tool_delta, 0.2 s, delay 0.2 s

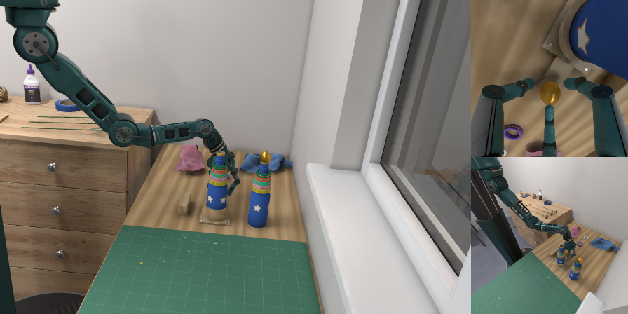R 5 714 1336, 0 100 0, -100 0 0, 57, tips 0 -37 152, 32 18 153, -32 18 153. Base. Camera 759, 4 40 92, 100 -9 0

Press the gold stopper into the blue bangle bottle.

R500500500500500500480t500510500i495497499m507496499 B500500500
